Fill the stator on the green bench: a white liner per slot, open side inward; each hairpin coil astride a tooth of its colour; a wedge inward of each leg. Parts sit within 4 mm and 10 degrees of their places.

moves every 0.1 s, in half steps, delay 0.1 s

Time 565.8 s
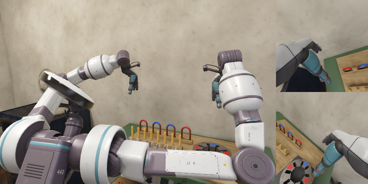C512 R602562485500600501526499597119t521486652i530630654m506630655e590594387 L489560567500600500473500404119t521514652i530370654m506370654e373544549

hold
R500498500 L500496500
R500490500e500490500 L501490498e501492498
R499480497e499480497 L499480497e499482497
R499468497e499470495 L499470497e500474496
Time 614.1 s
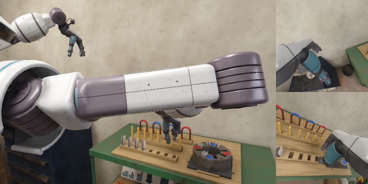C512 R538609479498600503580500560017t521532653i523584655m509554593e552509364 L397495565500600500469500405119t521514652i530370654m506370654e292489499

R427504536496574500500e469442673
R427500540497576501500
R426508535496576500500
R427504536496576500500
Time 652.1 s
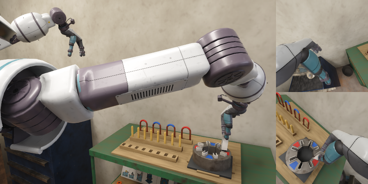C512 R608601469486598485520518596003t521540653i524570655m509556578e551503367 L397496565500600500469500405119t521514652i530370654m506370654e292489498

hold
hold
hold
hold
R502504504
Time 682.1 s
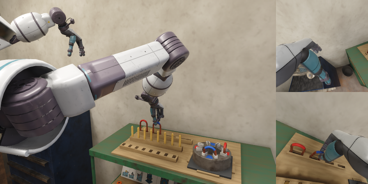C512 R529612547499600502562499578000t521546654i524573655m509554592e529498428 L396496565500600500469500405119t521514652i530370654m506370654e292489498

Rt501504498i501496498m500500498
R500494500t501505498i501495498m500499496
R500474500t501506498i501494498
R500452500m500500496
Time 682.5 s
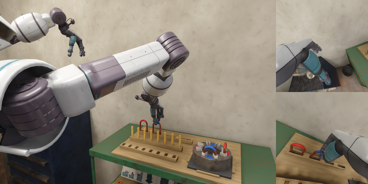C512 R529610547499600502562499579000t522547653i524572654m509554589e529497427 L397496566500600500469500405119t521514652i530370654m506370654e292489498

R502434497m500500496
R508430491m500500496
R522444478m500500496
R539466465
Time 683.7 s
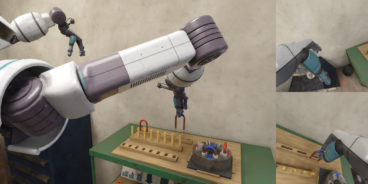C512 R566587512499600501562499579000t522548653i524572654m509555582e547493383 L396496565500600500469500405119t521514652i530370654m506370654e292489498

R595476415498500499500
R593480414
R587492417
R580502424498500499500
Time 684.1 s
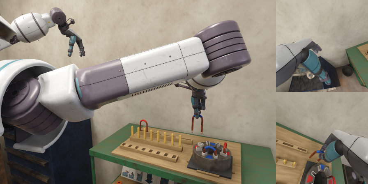C512 R586584494500600501562499579000t522548653i524572654m509555582e551501363 L397496565500600500469500405119t521514652i530370654m506370654e292489498

R566508439
R550510455
R534512471
R516514484
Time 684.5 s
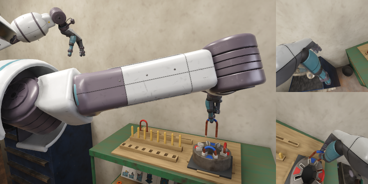C512 R598586483500600501562500579000t522548653i524572654m509555582e552508354 L397496565500600500469500405119t521514652i530370654m506370654e292489498

R506512494
R501508498
R500504500
hold
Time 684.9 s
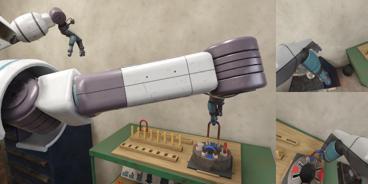C512 R599588482500600500562500579000t522548653i524572654m509555582e552508354 L396496565500600500469500405119t521514652i530370654m506370654e292489498

hold
hold
hold
hold
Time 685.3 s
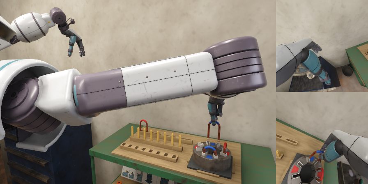C512 R599588482500600500562500579000t522548653i524572654m509555582e552508354 L397496565500600500469500405119t521514652i530370654m506370654e292489498

hold
R502502501500498500500
R502506504500496500500
R502508504500494500500
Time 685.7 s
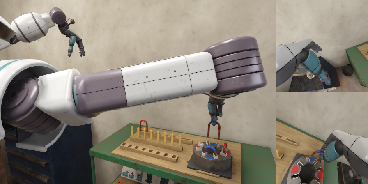C512 R599589483500600500560500580000t522548653i524572654m509555582e552508354 L396496565500600500469500405119t521514652i530370654m506370654e292489498

R502508504500494500500
R501510503
R499512502
R498510499
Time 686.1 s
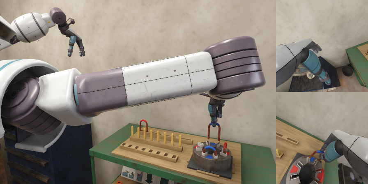C512 R600592483500600500558500581000t522548653i524572654m509555582e552508355 L396496565500600500469500405119t521514652i530370654m506370654e292489498

R498510499
hold
R500502500
hold
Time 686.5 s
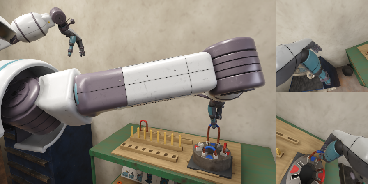C512 R600593483500600500558500581000t522548653i524572654m509555582e552508356 L397496565500600500469500405119t521514652i530370654m506370654e292489498

R500500500
hold
hold
R498512496504500498500
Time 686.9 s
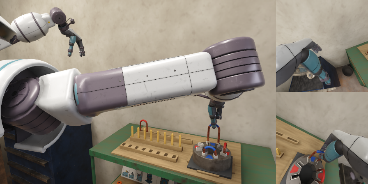C512 R599593483500600500558500581000t522548653i524572654m509555582e552508356 L396496565500600500469500405119t521514652i530370654m506370654e292489498

R495528492507500497500
R494550490509500496500
R496560491509500496500e505530484
R496558495507500497500e502522497
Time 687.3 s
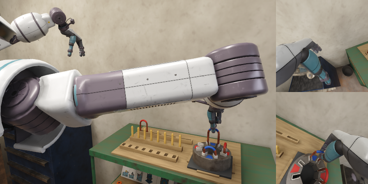C512 R599602482503600506558494581000t522548653i524572654m509555582e553513352 L396496565500600500469500405119t521514652i530370654m506370654e292489498

R497544501e502508508
R499528502e501500510
R500516500e500502507
Re501502503
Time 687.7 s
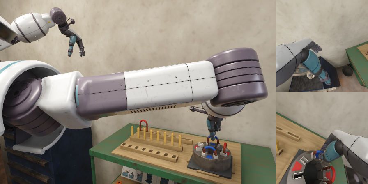C512 R598610482504600507558492581000t522548653i524571654m509555582e553514354 L396496566500600500469500405119t521514652i530370654m506370654e292490499

hold
hold
hold
R499502502t501503499i500497499
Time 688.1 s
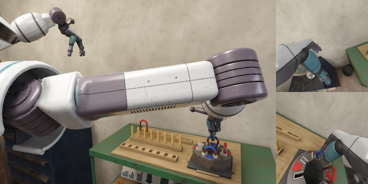C512 R599610482504600507558492581000t522548653i524571654m509555582e553515354 L397496565500600500469500405119t521514652i530370654m506370654e292490499

R499502502t500501500i500499500
Rt500499500i500501500
hold
Rt500499500i500501500
Rt500499500i500501500
Rt500497500i499503500
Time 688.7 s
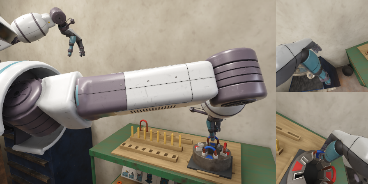C512 R598610482504600507558492581000t521546653i524573654m509555582e553514354 L396496565500600500469500405119t521514652i530370654m506370654e292490499

Rt500491500i499507500m500500503
Rt500489500i499509500m500498505
Ri499506500m500497506
Rm500498505
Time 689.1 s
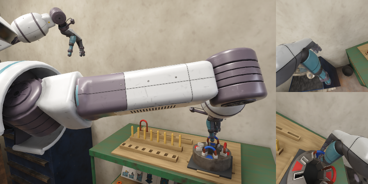C512 R598610482504600507558492581010t521536653i523581654m509553586e553515354 L396496565500600500469500405119t521514652i530370654m506370654e292490499

R500494500m500500503
R499476502m500500503
R491458507t500499501m500501502
R463456531m500501502
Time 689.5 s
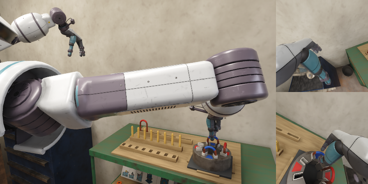C512 R598605483504600507558492581012t521535653i523581654m509552590e553514353 L397496565500600500469500405119t521514652i530370654m506370654e292490499

R431466557497500501500m500501502
R413482576m500501502e496456570
R404496583497502501500e493460582
R403502584498502503500e490460592
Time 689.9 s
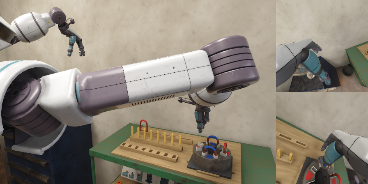C512 R581600497504600506559493580013t521534654i523581654m509554592e552505366 L396495565500600500469500405119t521514652i530370654m506370654e292489498

R403502582e485462596
R405500581499500502500e481470594
R404498583499502502500e476476595 Le501506503
R402498583
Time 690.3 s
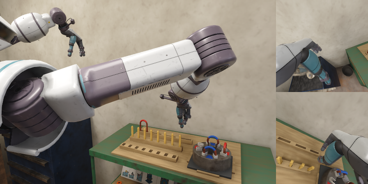C512 R560601515502600504560496580013t521534654i523581654m509554592e547499387 L397496565500600500469500405119t521514652i530370654m506370654e292490499

R403496584499500502500
R404502580
R405500581499502502500
R404498583499502502500
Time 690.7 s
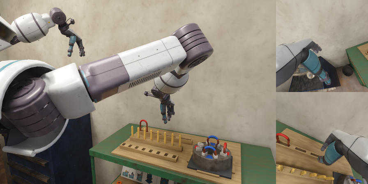C512 R538600533501600503561497579013t521534654i523581654m509554592e539494408 L396496565500600500469500405119t521514652i530370654m506370654e292490499

R404498583
R403498582499500502500
R406498579e453514579
R419502570500502500500e466534566
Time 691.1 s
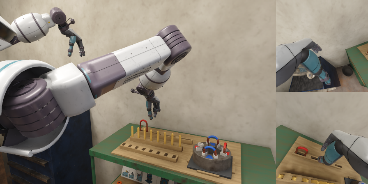C512 R515600552499600502561499579013t521534654i523581654m509554592e527494428 L396495565500600500469500405119t521514652i530370654m506370654e292490499

R436506557500502500500e467528555
R461520530
R486518512
R500516500
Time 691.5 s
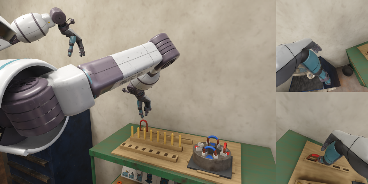C512 R508603559500600501562499579013t521534654i523581654m509554592e522499437 L396496566500600500469500405119t521514652i530370654m506370654e292489498

hold
hold
hold
hold
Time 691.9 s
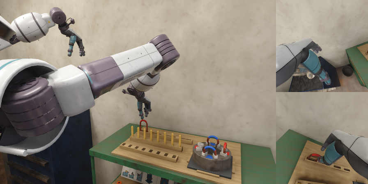C512 R508604558499600502562499579013t521534654i523581654m509554592e522499437 L397496565500600500469500405119t521514652i530370654m506370654e292489498

hold
R497520501t500503500
R493540503499498502500t500506500i500497501
R493542503t500506500
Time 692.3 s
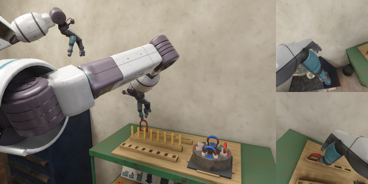C512 R507608558499600501561500579010t521537654i523581655m509554592e522501438 L396496565500600500469500405119t521514652i530370654m506370654e292489498

R496528502t500506499i500496500
R499514502t500506500i501494500
R500504500t500505500i501494500
Rt500504500i501494500
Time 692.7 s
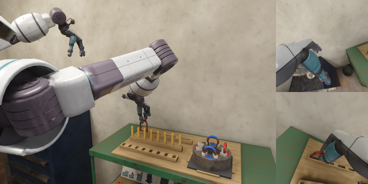C512 R507612559499600501561500579000t521544654i524575655m509554592e521503440 L396496565500600500469500405119t521514652i530370654m506370654e292489499

Rt500505500i501494500
Rt500505500i501494500
Rt500502499i500497499
Rt501505497i501494497m500500497
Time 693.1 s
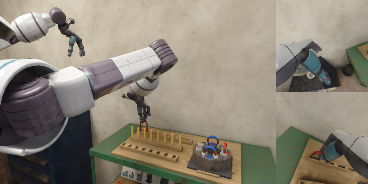C512 R507612559499600501561500579000t521546654i524571656m509554592e521503440 L396496565500600500469500405119t521514652i530370654m506370654e292489498

R500494500m500499496
R500474500t501507498i501493498
R501452498m500500496
R502430497500502500500m500500496e508468479
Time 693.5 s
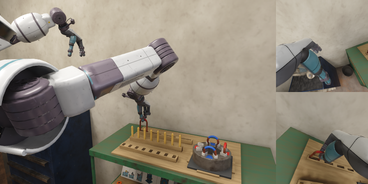C512 R507607559499600501561500579000t522547653i524570655m509553588e522501438 L397496566500600500469500405119t521514652i530370654m506370654e292489498

R506422490500506500500m500500496e510466476
R518430478500512500500m500500496
R532444466498520499500
R547454444498530499500
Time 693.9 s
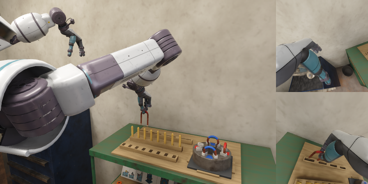C512 R512591553499600501570500571000t522547653i524570655m509553583e524493432 L396496565500600500469500405119t521514652i530370654m506370654e292490499

R562456427498538499500m500501498
R572460415497544501500
R579466407497550501500
R582478402498554499500
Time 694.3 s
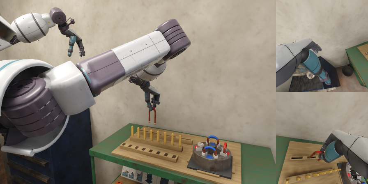C512 R525584537499600502588500548000t522547653i524570655m509554581e530487419 L396496565500600500469500405119t521514652i530370654m506370654e292490499

R582490402498554499500
R583498403496554500500e529506447
R586500402496554500500e529508447
R588500399497554498500
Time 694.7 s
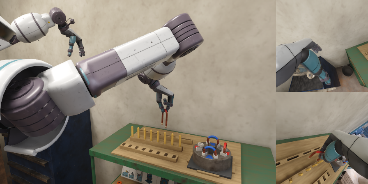C512 R543582516499600502599501510000t522547653i524570655m509554581e537487406 L396496565500600500469500405119t521514652i530370654m506370654e292490498

R586500398497556498500
R586498398497556498500
R585500400498554499500
R581504404498552499500
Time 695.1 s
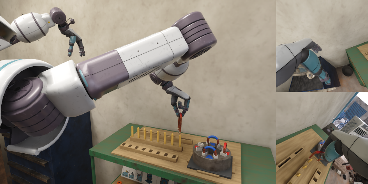C512 R564582491499600502594501465000t522547653i524570655m509554581e542489393 L396496565500600500469500405119t521514652i530370654m506370654e292490499

R575506412497548498500
R561512429496540500500
R549518445498532499500e513524478
R530522465498520499500
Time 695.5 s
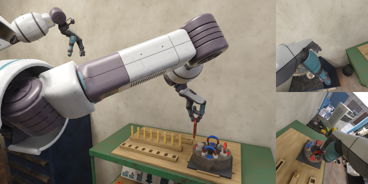C512 R575585478500600501582501443000t522547653i524570655m509554581e546493386 L397496565500600500469500405119t521514652i530370654m506370654e292490499

R517520480498510499500
R506512494498504499500
R501510498
hold
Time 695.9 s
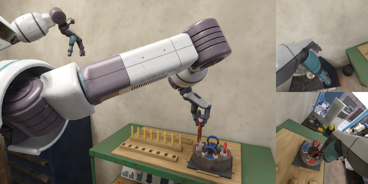C512 R577588475500600500579500439000t522547653i524570655m509554581e546495385 L396496565500600500469500405119t521514652i530370654m506370654e292490499

hold
hold
hold
hold
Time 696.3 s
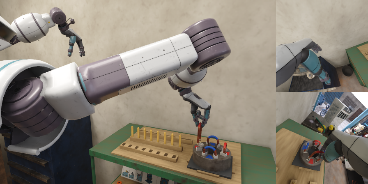C512 R577588475500600500579500439000t522547653i524570655m509554581e546495385 L397496565500600500469500405119t521514652i530370654m506370654e292490499

hold
hold
R500502500
R501506498500498500500
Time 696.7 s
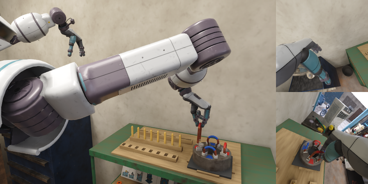C512 R577588475500600500579500439000t522547653i524570655m509554581e546495386 L396496565500600500469500405119t521514652i530370654m506370654e292490499

R502510497500496500500
R502510497
R501510498
R500510500
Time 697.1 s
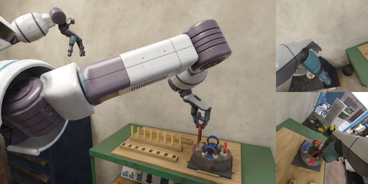C512 R578591475500600500580500440000t522547653i524570655m509554581e547495385 L397496565500600500469500405119t521514652i530370654m506370654e292490499

R500512500
R500510500
R500506500
hold
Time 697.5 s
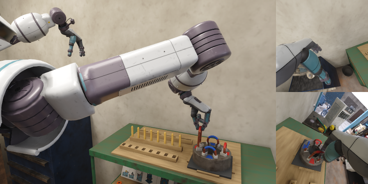C512 R578593475500600500580500440000t522547653i524570655m509554581e547496386 L396496565500600500469500405119t521514652i530370654m506370654e292490499

hold
R497512501499500497500
R495528504498500496500
R494548506498498496500
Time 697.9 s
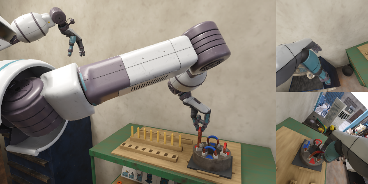C512 R577596475501600499580498440000t522547653i524570655m509554581e546497388 L396496565500600500469500405119t521514652i530370654m506370654e292490499

R497560505498498496500
R497558501
R497546501
R499528502
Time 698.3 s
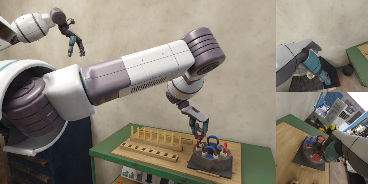C512 R577608476503600498581496441000t522547653i524570655m509554581e546500393 L397496566500600500469500405119t521514652i530370654m506370654e292490499

R500514500
R500504500
hold
hold
R500500500t501503499i501497499
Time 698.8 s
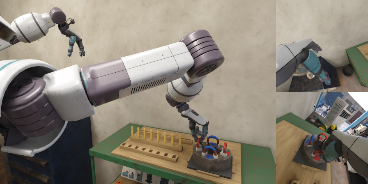C512 R577610476503600498581496441000t522547653i524570655m509554581e546501394 L396496565500600500469500405119t521514652i530370654m506370654e292490499

R500502500t500499500i500501500
hold
Rt500499500
Rt500499500i500501500
Rt500499500i500502500
Rt500495500i499505500m500500501
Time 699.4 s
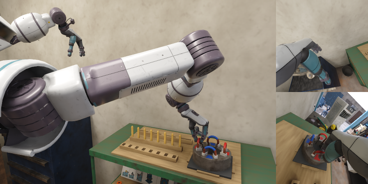C512 R577610476503600498581496441000t521545653i524571655m509554581e546501394 L396496565500600500469500405119t521514652i530370654m506370654e292490499

Rt500492500i499508500m500498504
Rt500491500i499508500m500497505
Ri499506500m500500507
Rm500501506
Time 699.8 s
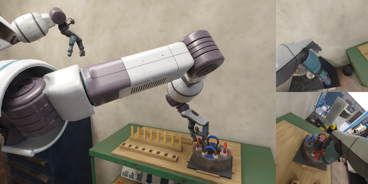C512 R577610476503600498581496441008t521537653i524579655m509552585e546501394 L396496565500600500469500405119t521514652i530370654m506370654e292490499

R500494500
R500476500m500500503
R495460504m499501502
R475458527m499501502
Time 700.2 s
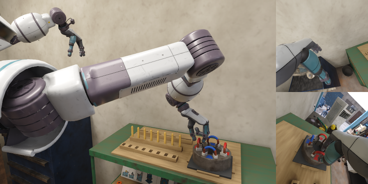C512 R577607476503600498581496441011t521535653i523582655m509553591e546499393 L397496565500600500469500405119t521514652i530370654m506370654e292490499

R451468555501500503500
R435488578502500504500
R429506584502500504500
R437516574502500504500e474510571
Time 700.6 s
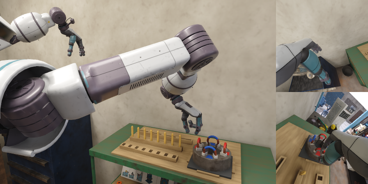C512 R566602488501600500581499441012t521535653i523582655m508554592e541496406 L396496565500600500469500405119t521514652i530370654m506370654e292490499

R451516559
R474520531503498502500
R491522507
R499514497502500501500
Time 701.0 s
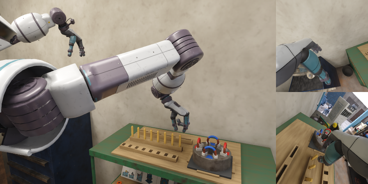C512 R557606499500600501581501441012t521535653i523582655m508554592e538499414 L396496566500600500469500405119t521514652i530370654m506370654e292490499

R501504498
hold
hold
hold
